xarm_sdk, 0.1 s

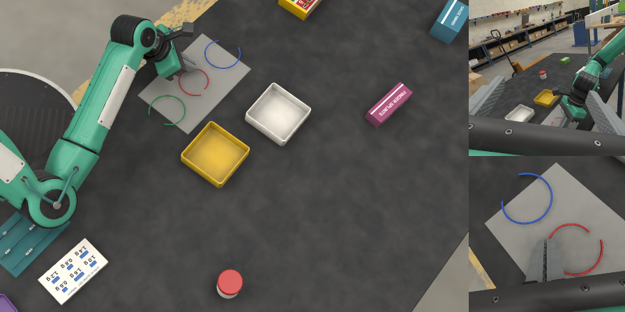R 588 -25 19, 57 19 -80, 31 -95 0, 2. L 572 195 347, 2 -100 -7, -92 0 -39, 110. Camera 575 -796 1235, 9 41 -91, 100 1 10
right.set_servo_cartesian([587.6, -25.3, 19.3, 179.8, -36.8, 18.4])
right.set_gripper_position(13)
left.set_servo_cartesian([571.9, 195.5, 346.9, -100.1, -66.5, -169.3])
left.set_gripper_position(850)

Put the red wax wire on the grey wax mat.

right.set_servo_cartesian([587.6, -24.7, 19.2, 179.8, -36.8, 18.4])
right.set_gripper_position(140)
left.set_servo_cartesian([572.0, 195.3, 346.9, -100.1, -66.4, -169.3])
